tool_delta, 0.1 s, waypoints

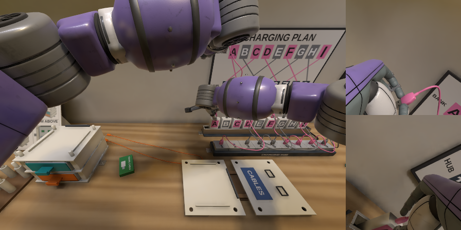R 203 325 503, 45 88 13, 16 -22 96, 11, tips 15 28 124, 15 65 126, 6 43 74, -10 40 69. L 139 43 454, 61 42 67, 74 0 -67, 4, tips 18 -33 106, 19 -59 107, 7 -45 63, -11 -43 56. Base. Head 0 33. Camera 441, 0 54 84, 100 0 0

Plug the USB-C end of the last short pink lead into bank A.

R502505477500463477501t500499500i500501500m500500500r501500497 L500500499499499500496t501492497i502509494m500500500r500500500 B500500500 E499500
